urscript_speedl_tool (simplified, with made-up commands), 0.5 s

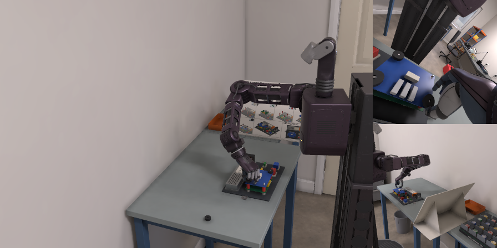R 219 927 1461, 0 100 0, 76 0 -65, 23, tips 7 13 104, 13 59 105, 6 37 62, -8 34 55, -18 33 50. Base. Camera 992, -2 41 91, 100 5 0

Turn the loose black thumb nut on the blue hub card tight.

speedl(in_tool([0.019, -0.051, 0.000, 0.00, 0.00, 0.00]), a=5)
rq_move(208)
set_thumb([0.001, 0.003, 0.001])
set_index([0.000, 0.000, 0.000])
set_middle([0.000, 0.000, 0.000])
set_ring([0.000, 0.000, 0.000])
set_little([0.000, 0.000, 0.000])
set_base([0.000, 0.000, 0.000])
